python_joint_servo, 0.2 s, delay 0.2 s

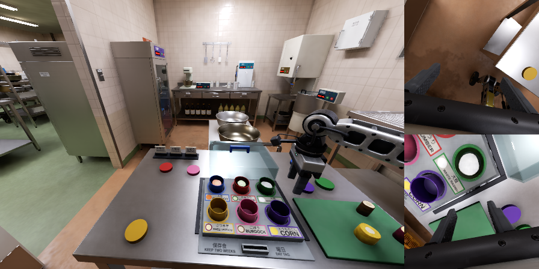R joints 84 65 -79 103 -91 96 -31, 432 -327 94, 0 0 -100, 93 -37 0, 57. L joints 104 94 -73 118 -81 112 41, 307 428 219, 14 4 -99, 26 -96 -1, 110. Torso joints 376. Base. Camera 131 -6 430, 89 -6 -45, -7 -100 0
right.servo_j([1.473, 1.140, -1.372, 1.796, -1.588, 1.684, -0.540])
right.gripper.move(0.057)
left.servo_j([1.823, 1.638, -1.272, 2.063, -1.415, 1.956, 0.708])
left.gripper.move(0.110)
torso.move(0.376)
base.move(0.000, 0.000, 0.000)

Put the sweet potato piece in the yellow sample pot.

right.servo_j([1.441, 1.411, -1.341, 1.862, -1.561, 1.674, -0.743])
